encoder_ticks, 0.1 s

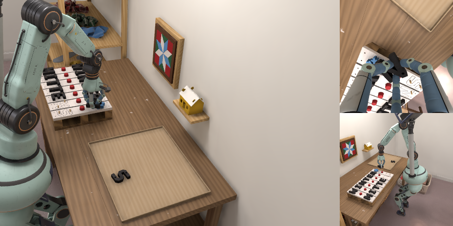R joints -30 9 125 -8 38 -145, 308 185 137, 1 -1 -100, -100 -4 -1, 25, tips 0 -14 146, 16 9 146, -25 14 147. Torso joints 246. Base. Camera -56 -1130 1077, 42 70 -58, 89 -45 9
1701,2147,3472,1952,2486,395,25,0,-14,146,16,9,146,-25,14,147,246,0,0,2048

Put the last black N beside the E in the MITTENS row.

1596,2138,3502,1935,2480,386,10,0,-7,143,5,3,141,-14,8,143,246,0,0,2048
